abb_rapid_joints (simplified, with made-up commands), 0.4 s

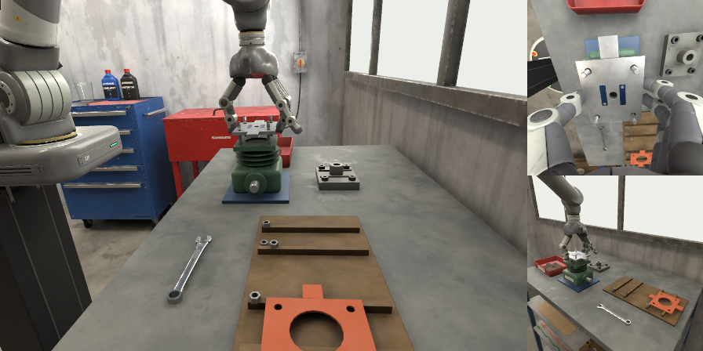R joints 22 20 32 105 -31 69 6, 564 38 171, 0 0 -100, 98 -18 0, 94, tips 0 -62 176, 30 52 178, 0 55 178, -30 102 174. Torso joints 742. Camera 608 -696 308, -4 94 -35, 100 3 -5
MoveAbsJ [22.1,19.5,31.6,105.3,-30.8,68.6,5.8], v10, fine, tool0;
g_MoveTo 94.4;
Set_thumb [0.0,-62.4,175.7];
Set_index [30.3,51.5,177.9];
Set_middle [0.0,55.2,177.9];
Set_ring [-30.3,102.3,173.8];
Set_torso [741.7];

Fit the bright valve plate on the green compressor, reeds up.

MoveAbsJ [21.9,19.9,31.4,105.9,-30.6,67.3,6.4], v30, fine, tool0;
g_MoveTo 79.7;
Set_thumb [0.0,-33.8,173.1];
Set_index [30.3,28.3,174.8];
Set_middle [0.0,30.6,174.8];
Set_ring [-30.3,108.8,169.3];
